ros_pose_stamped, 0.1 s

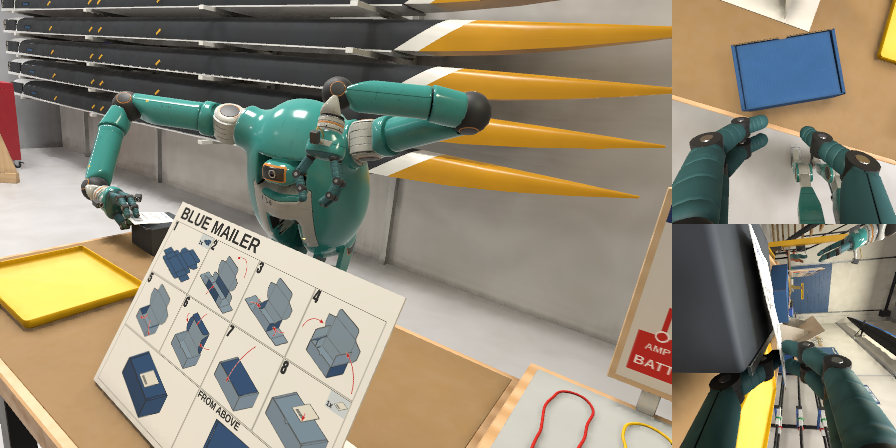R 471 -247 92, 32 94 -8, 3 8 100, 0, tips 0 -8 145, 12 5 146, -12 7 146. L 417 243 228, 34 1 -94, 0 -100 -1, 35, tips 0 26 145, 12 -25 147, -12 -25 147. Base. Camera 1277 654 465, -88 -36 -29, -41 91 10
right_pose: {position: {x: 0.4708, y: -0.2466, z: 0.0925}, orientation: {x: 0.124, y: 0.725, z: 0.668, w: 0.109}}
right_gripper: {position: 0.0000}
right_thumb: {thumb_x: 0.0000, thumb_y: -0.0082, thumb_z: 0.1450}
right_index: {index_x: 0.0115, index_y: 0.0047, index_z: 0.1464}
right_middle: {middle_x: -0.0115, middle_y: 0.0068, middle_z: 0.1461}
left_pose: {position: {x: 0.4174, y: 0.2429, z: 0.2284}, orientation: {x: -0.985, y: 0.000, z: -0.170, w: 0.004}}
left_gripper: {position: 0.0347}
left_thumb: {thumb_x: 0.0000, thumb_y: 0.0264, thumb_z: 0.1454}
left_index: {index_x: 0.0115, index_y: -0.0253, index_z: 0.1465}
left_middle: {middle_x: -0.0115, middle_y: -0.0255, middle_z: 0.1468}
base: {forward: 0.0000, left: 0.0000, turn_left: 0.000}

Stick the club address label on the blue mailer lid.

right_pose: {position: {x: 0.4676, y: -0.2470, z: 0.1156}, orientation: {x: 0.124, y: 0.725, z: 0.669, w: 0.109}}
right_thumb: {thumb_x: 0.0000, thumb_y: -0.0029, thumb_z: 0.1428}
right_index: {index_x: 0.0115, index_y: -0.0002, index_z: 0.1444}
right_middle: {middle_x: -0.0115, middle_y: 0.0033, middle_z: 0.1450}
left_pose: {position: {x: 0.4173, y: 0.2426, z: 0.2286}, orientation: {x: -0.986, y: 0.000, z: -0.170, w: 0.004}}
left_gripper: {position: 0.0351}
left_thumb: {thumb_x: 0.0000, thumb_y: 0.0266, thumb_z: 0.1455}
left_index: {index_x: 0.0115, index_y: -0.0254, index_z: 0.1468}
left_middle: {middle_x: -0.0115, middle_y: -0.0256, middle_z: 0.1471}
